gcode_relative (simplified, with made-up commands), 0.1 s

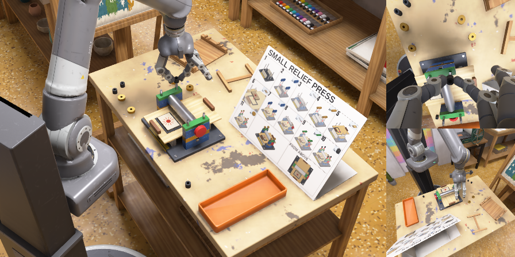R 557 15 167, 0 0 -100, 79 -61 0, 12, tips 0 -19 176, 30 95 176, 0 16 178, -30 102 174. Base. Camera -530 -834 1305, 57 41 -71, 58 -81 0

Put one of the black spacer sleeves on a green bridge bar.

G91 G1 X0.4 Y0.3 Z-0.5 A-0.2 B-0.2 C0.0 S0.0
